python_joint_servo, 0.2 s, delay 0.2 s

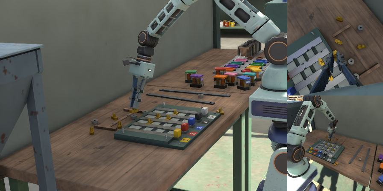R joints -7 42 -5 92 32 42 -92, 609 117 978, 14 31 -94, 95 -32 3, 12. Torso joints 439. Base. Camera -335 1634 1539, 49 -83 -28, -87 -49 -6
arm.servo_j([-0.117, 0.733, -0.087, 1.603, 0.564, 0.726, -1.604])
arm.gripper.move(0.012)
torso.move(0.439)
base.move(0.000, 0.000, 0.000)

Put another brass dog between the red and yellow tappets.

arm.servo_j([-0.067, 0.648, 0.077, 1.788, 0.497, 0.741, -1.943])
arm.gripper.move(0.000)
